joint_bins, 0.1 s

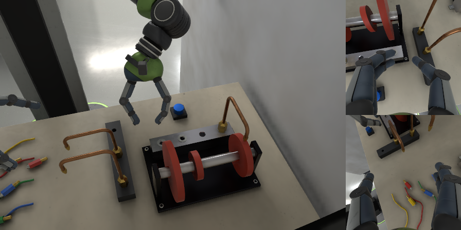R joints -1 10 76 57 -108 24, 522 -38 141, 26 63 -73, 87 -48 -11, 126, tips 0 -75 146, 12 74 147, -12 74 147. L joints 19 0 84 53 -86 27, 559 231 106, 65 -20 -73, -38 -92 -8, 36, tips 0 28 146, 12 -26 147, -12 -26 146. Torso joints 829. Base. Camera 1001 100 658, -59 26 -76, 40 92 1

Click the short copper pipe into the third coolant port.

128 128 128 128 128 128 255 128 128 128 128 128 128 128 128 128 126 135 117 126 116 114 73 128 128 128 128 128 128 128 128 128 128 128 128 128
